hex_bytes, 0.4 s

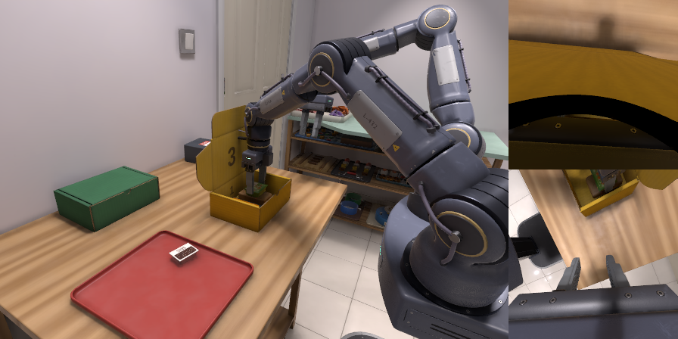R 191 246 934, -13 96 -23, -66 9 74, 41. L 23 392 818, 0 100 -1, 48 0 88, 66. Base. Camera 1226, 2 38 92, 100 -4 0

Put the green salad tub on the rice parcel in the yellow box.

800800800800800800A1B7FF803809800800800472800800800
